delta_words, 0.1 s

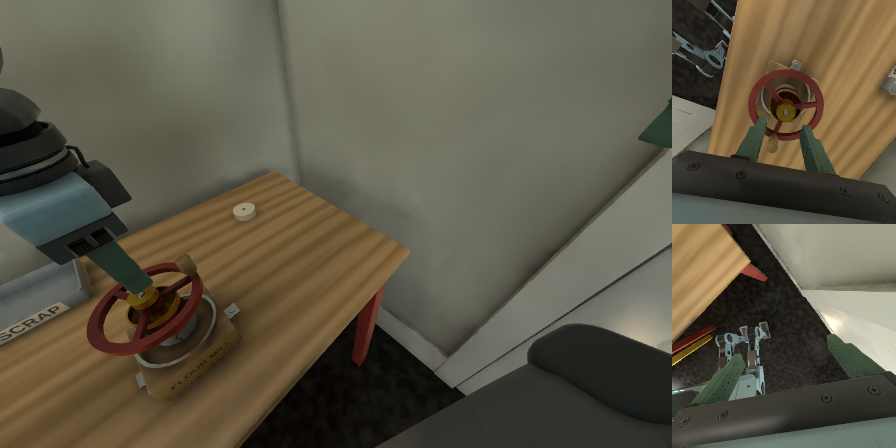R 319 65 202, 0 100 0, 93 0 35, 110. L -239 212 152, 1 100 -1, -83 1 56, 44. Base. Camera 409, 0 68 73, 100 0 0

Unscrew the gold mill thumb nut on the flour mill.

L left 1 down 4 near 1 tipaway 0 B500500500
